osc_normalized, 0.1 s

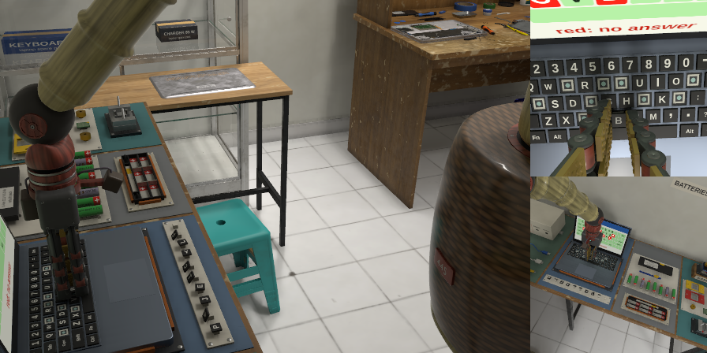R 751 -123 38, 0 -1 -100, 15 -99 1, 15. Base. Camera 598 672 628, -16 -87 -47, -98 18 1

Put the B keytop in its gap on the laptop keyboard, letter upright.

[0.000, 0.000, 0.000, 0.000, 0.000, 0.000, 0.62, 0.000, 0.000, 0.000]
